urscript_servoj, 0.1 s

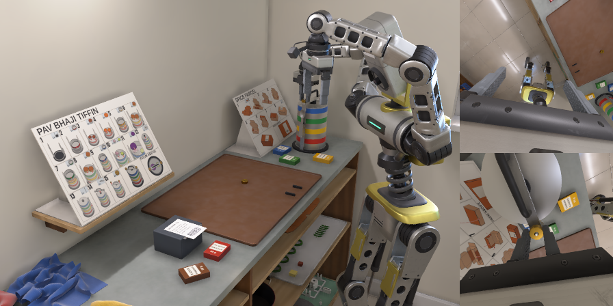R joints 47 139 -68 93 121 -81 107, 97 -637 259, 0 0 -100, -50 87 0, 25. L joints 158 13 -130 67 -26 106 -141, 389 109 508, 0 0 -100, 0 -100 0, 110. Torso joints 478. Base. Camera 1001 1452 928, -24 -89 -38, -97 26 0
servoj([0.8170, 2.4340, -1.1809, 1.6199, 2.1154, -1.4060, 1.8746]) # right
rq_move(198) # right
servoj([2.7569, 0.2238, -2.2647, 1.1699, -0.4528, 1.8507, -2.4613]) # left
rq_move(0) # left
set_torso([0.478])
set_base([0.000, 0.000, 0.0000])

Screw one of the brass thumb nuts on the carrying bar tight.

servoj([0.7353, 2.4606, -1.1925, 1.6257, 2.1856, -1.3448, 2.2944]) # right
rq_move(255) # right
servoj([2.7558, 0.2238, -2.2650, 1.1687, -0.4530, 1.8511, -2.4621]) # left
set_base([0.000, 0.000, -0.0003])
